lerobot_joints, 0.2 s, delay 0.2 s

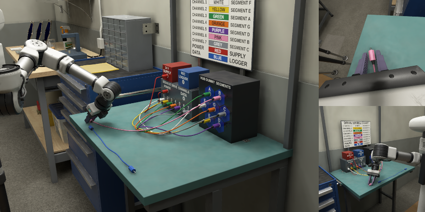R joints -86 108 111 119 99 106 -162, 495 338 16, -47 54 -70, 75 66 1, 23. Torso joints 604. Base. Camera 569 -1188 563, 15 94 -32, 98 -17 -4
{"j1.pos": -85.6, "j2.pos": 107.9, "j3.pos": 111.4, "j4.pos": 119.2, "j5.pos": 98.6, "j6.pos": 106.0, "j7.pos": -161.9, "grip.pos": 21, "t1.pos": 603.8, "forward.pos": 0.0, "left.pos": 0.0, "turn_left.pos": 0.0}

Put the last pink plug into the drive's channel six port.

{"j1.pos": -85.8, "j2.pos": 107.7, "j3.pos": 111.4, "j4.pos": 119.1, "j5.pos": 98.5, "j6.pos": 105.6, "j7.pos": -161.6, "grip.pos": 0, "t1.pos": 603.4, "forward.pos": -0.1, "left.pos": 0.0, "turn_left.pos": 0.0}
